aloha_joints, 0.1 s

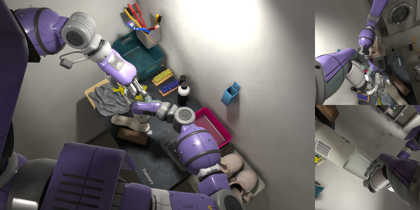R joints 24 55 -25 108 -34 42 -11, 447 -128 242, 83 56 -3, -56 83 -1, 3, tips 15 37 121, 21 61 121, 5 49 121, -12 56 119. L joints 115 14 -86 98 106 -62 -28, 387 -130 340, 2 3 -100, 31 95 4, 46, tips 15 -16 124, 23 -78 125, 6 -77 125, -10 -40 66. Torso joints 449. Camera 58 -325 957, 42 12 -90, 17 -98 -5
[2.001, 0.249, -1.509, 1.710, 1.850, -1.076, -0.483, 0.48, 0.015, -0.016, 0.124, 0.023, -0.078, 0.125, 0.006, -0.077, 0.125, -0.010, -0.040, 0.066, 0.419, 0.961, -0.435, 1.885, -0.590, 0.732, -0.189, 0.03, 0.015, 0.037, 0.121, 0.021, 0.061, 0.121, 0.005, 0.049, 0.121, -0.012, 0.056, 0.119, 0.449]

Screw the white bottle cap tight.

[2.031, 0.266, -1.517, 1.812, 1.832, -1.047, -0.390, 0.48, 0.015, -0.016, 0.124, 0.023, -0.078, 0.125, 0.006, -0.077, 0.125, -0.010, -0.040, 0.066, 0.237, 0.951, -0.290, 1.990, -0.539, 0.540, -0.270, 0.01, 0.018, 0.057, 0.113, 0.020, 0.047, 0.118, 0.005, 0.049, 0.121, -0.012, 0.056, 0.120, 0.447]
